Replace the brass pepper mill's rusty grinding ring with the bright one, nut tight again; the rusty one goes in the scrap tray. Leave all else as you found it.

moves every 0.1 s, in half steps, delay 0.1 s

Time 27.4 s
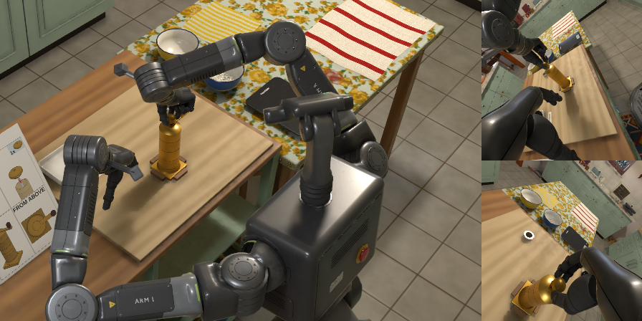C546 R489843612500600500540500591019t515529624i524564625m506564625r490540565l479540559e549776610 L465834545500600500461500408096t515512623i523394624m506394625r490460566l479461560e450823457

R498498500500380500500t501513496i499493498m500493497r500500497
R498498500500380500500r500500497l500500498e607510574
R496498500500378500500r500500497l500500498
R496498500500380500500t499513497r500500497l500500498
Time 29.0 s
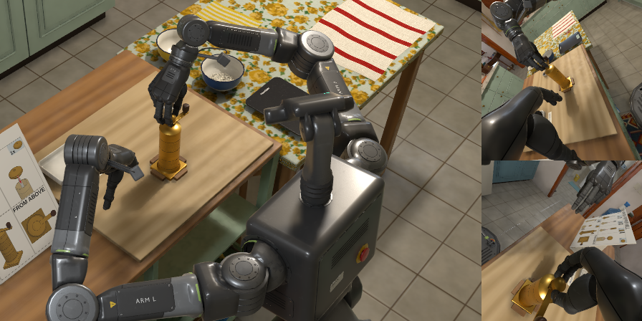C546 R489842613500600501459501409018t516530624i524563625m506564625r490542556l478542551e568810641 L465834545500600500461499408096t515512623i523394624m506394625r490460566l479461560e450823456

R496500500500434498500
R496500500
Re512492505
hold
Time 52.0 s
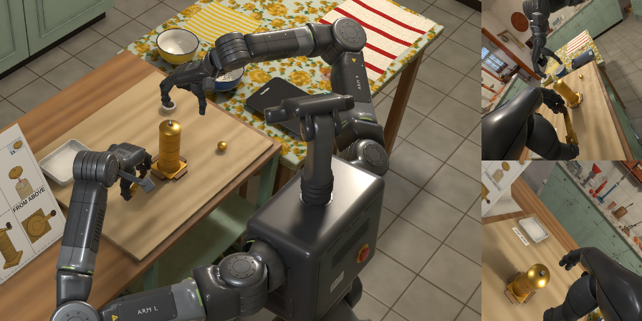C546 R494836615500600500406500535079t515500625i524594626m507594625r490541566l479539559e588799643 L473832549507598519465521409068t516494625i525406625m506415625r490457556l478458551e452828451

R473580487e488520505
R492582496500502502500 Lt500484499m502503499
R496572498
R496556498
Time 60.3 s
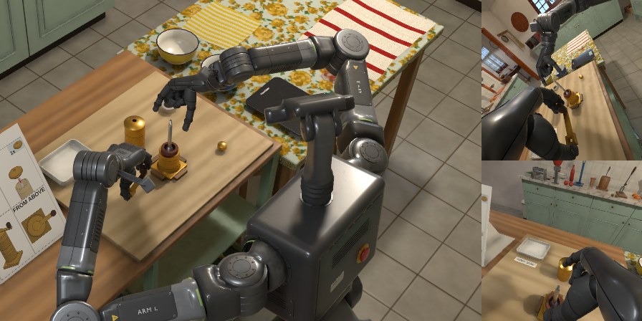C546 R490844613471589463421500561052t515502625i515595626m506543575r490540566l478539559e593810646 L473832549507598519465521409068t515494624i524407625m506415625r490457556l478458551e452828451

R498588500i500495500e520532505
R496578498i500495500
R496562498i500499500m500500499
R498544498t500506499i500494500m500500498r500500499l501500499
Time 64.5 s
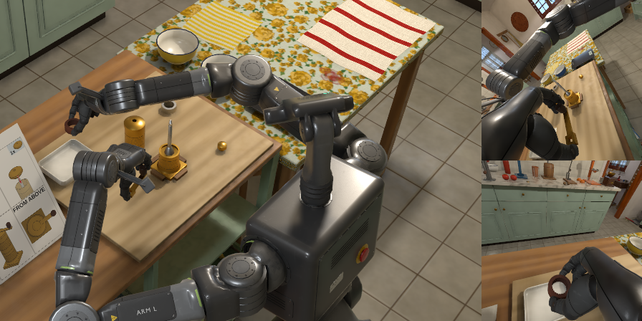C546 R428853609455588487473501596024t515520624i514572626m506545563r490543556l478542551e531810611 L473832549507598519465521409068t515494624i524406625m506415625r490457556l478458551e452828451

R488570503
R496538502
R496516500500500500500
hold
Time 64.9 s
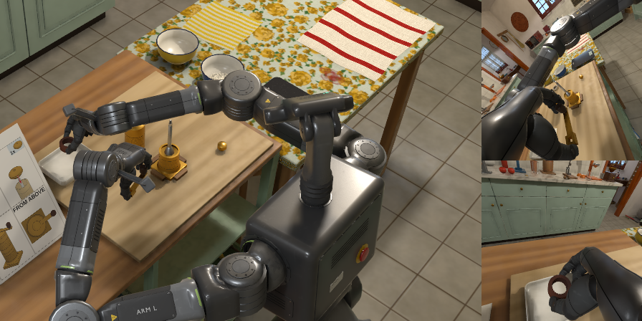C546 R425868609454588488474500597024t515520624i514572626m506545563r490543556l478542551e528818609 L473832549507598519465521409068t515494624i524406625m506415625r490457556l478458551e452828451

hold
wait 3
R494504500
hold
hold
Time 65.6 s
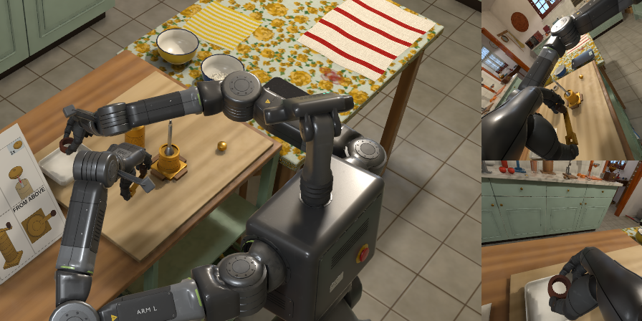C546 R425868609454588488474500597024t515520624i514572626m506545563r490543556l478542551e528819609 L473832549507598519465521409068t515494624i524406625m506415625r490457556l478458551e452828451

hold
R496526500
R496550500
R496566500e507544514
R496560500e509550514
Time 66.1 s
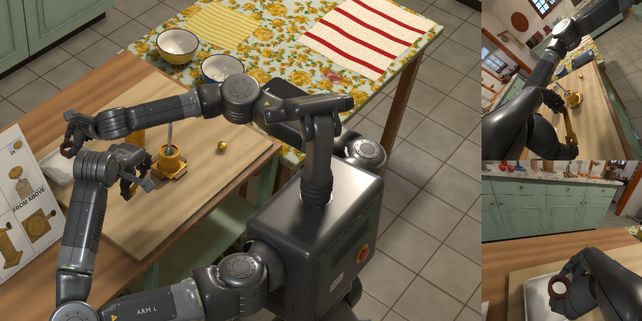C546 R425873609455588488474500597024t515520624i514572626m506545563r490543556l478542551e528822609 L473832549507598519465521409068t515494624i524406625m506415625r490457556l478458551e452828451

R496546500e508540512
R496528502e508522512
R496516500
hold
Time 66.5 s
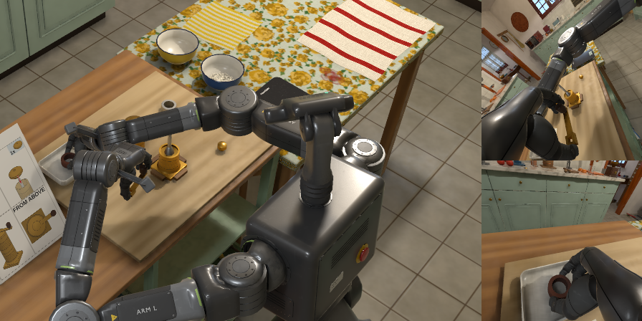C546 R425883609455588488474500597024t514520624i514572626m506545563r490543556l478542551e528831608 L473832549507598519465521409068t515494624i524406625m506415625r490457556l478458551e452828451

hold
Rt501511498i502489497
R494500500t500504500i500496500
Rt500499500i500501500
Rt500499500i500501500
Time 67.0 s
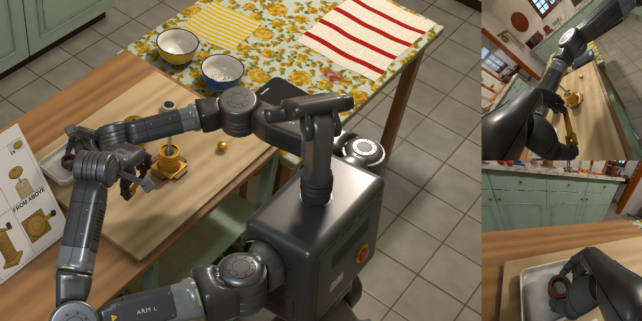C546 R425883609454588488474500597024t514519624i515572625m506545563r490543556l478542551e528831608 L473832549507598519465521409068t515494624i524406625m506415625r490457556l478458551e452828451

Rt500498500i500501500
R496498500t500498500i500502500
R496482500t500495500i500507500m500499502r500499501l500499501
R496458500t501493500i501509500m500499505r500499502l500499504
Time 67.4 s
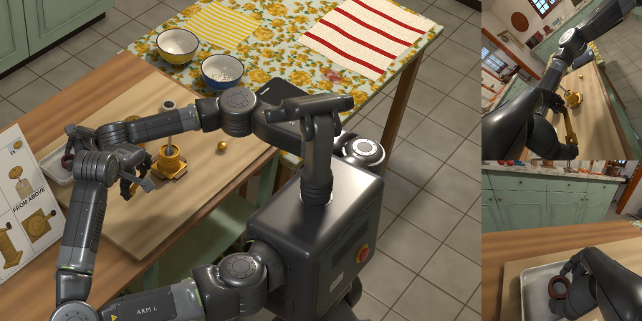C546 R425883609454588488474500597028t514517624i514575626m506545563r490543556l478542551e528831608 L473832549507598519465521409068t515494624i524406625m506415625r490457556l478458551e452828451

R496424500t501495500i501506500m500498507r500498506l500499503
R500400504m500499507r500499504l501499506
R513390517500498498500m500500506r500497504e528434537
R531398533500494498500r500498503l501499504e548436558
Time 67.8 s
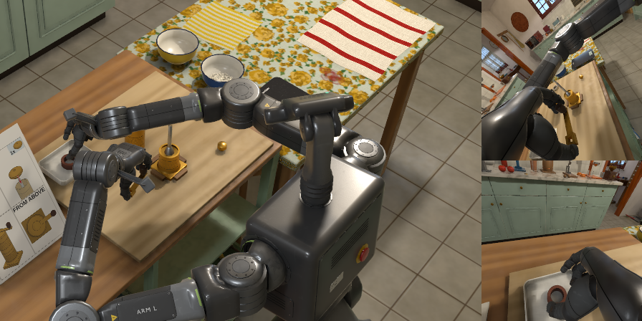C546 R426868609454588488474500597037t515511624i515583626m506543570r490541561l478540555e529824610 L473832549507598519465521409068t515494624i524406625m506415625r490457556l478458551e452828451

R556430558500484500500r500499503l500500502e576456589
R575458575500474500500m500500501l500500501e605478608
R586486584500470498500l500500501e623496607
R588496586498470498500r500501501e624504593 Lt500485499i497513501
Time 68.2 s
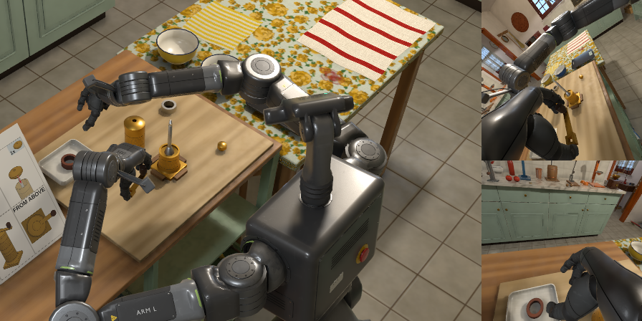C546 R437852620456588484464499593037t515511624i515583626m506544574r490539564l479539559e542815625 L473832549507598519465521409068t515494624i524406625m506415625r490457556l478458551e452828451

R588504584498472498500r500501501e627510579
R588502584500472500500r500501501e625512565
R588504584500472500500r500500501e624516553
R588502586500474498500e616516539
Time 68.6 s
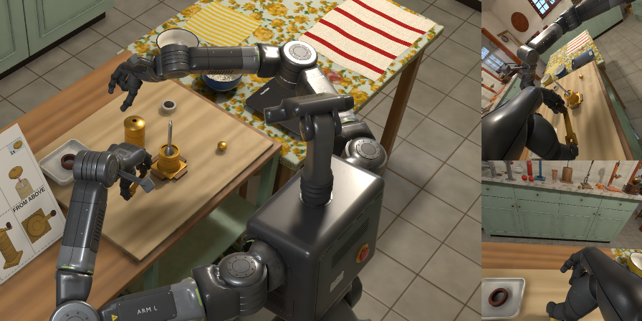C546 R457851638460588475446500584037t515511624i515583626m506543574r490540565l479539560e565817640 L473832549507598519465521409068t515494624i524407626m506415625r490457556l478458551e452828451

R590504588500474498500e609518529
R586506584500472500500e603518520
R583530581500470498500
R575550573500470498500
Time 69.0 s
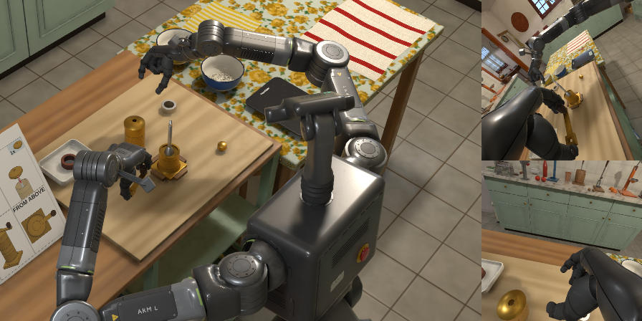C546 R476852655466588468431500572037t515511624i515583626m506543574r490540566l479539560e585820646 L473832549507598519465521409068t515494624i524407626m506415625r490457556l478458551e452828450

R556582556
R531598533500494500500
R515594515
R502568504
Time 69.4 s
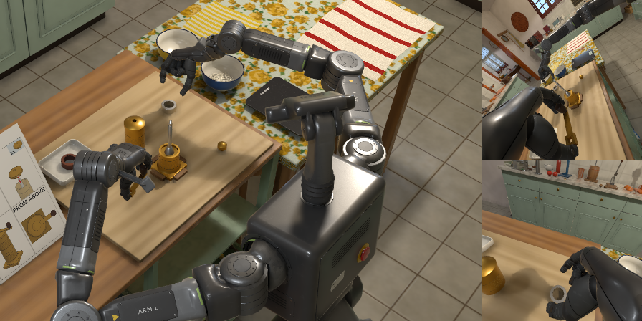C546 R489866667471588463422500562037t515511624i515583626m506543574r490540566l479539560e595829647 L473832549507598519465521409068t515494624i524407626m506415625r490457556l478458551e452828450

R498538500e514508501
hold
hold
hold
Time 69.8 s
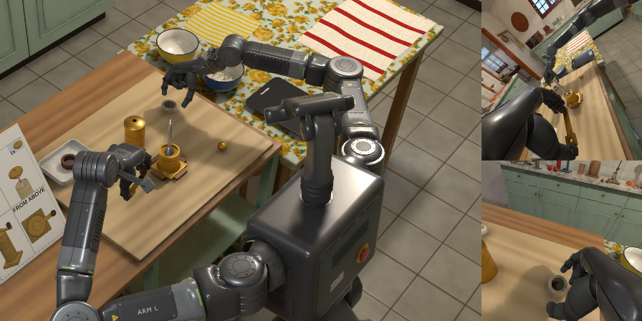C546 R490876668471588463422500562037t515511624i515583626m506543574r490540566l479539560e596832647 L473832549507598519465521409068t515494624i524407626m506415625r490457556l478458551e452828450

hold
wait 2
R498502498
hold
hold
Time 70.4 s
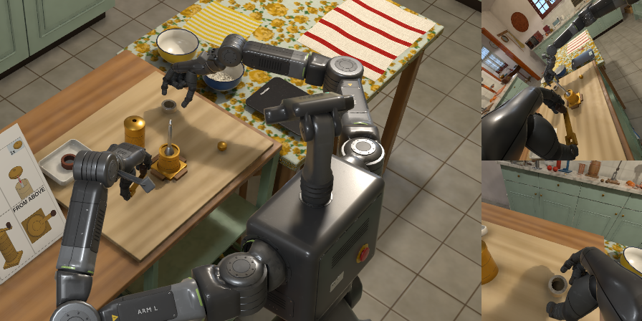C546 R490876668471588463422500562037t515511624i515583626m506543574r490540566l479539560e596832647 L473832549507598519465521409068t515494624i524407626m506415625r490457556l478458551e452828451

hold
R486510505
R476520509500498500500
R476528509
R484530507
